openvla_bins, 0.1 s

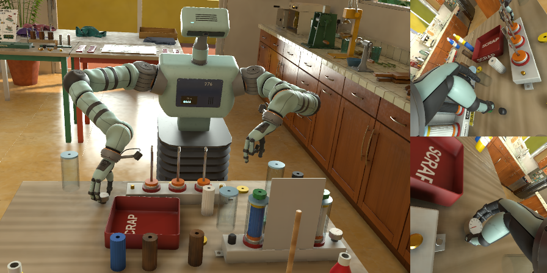R -324 188 1356, -6 93 37, -52 28 -80, 32, tips 13 15 104, 20 61 105, 5 60 105. L 151 63 1332, -6 93 37, 73 -21 65, 34, tips 13 -7 104, 13 -71 106, 5 -36 62. Base. Camera 1518, 7 -93 -37

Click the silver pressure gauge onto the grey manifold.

129 127 127 128 128 128 44 129 134 126 128 124 127 128 124 126 128 128 128 128 128 128 108 128 128 128 128 128 128 128 128 128 128 128 128
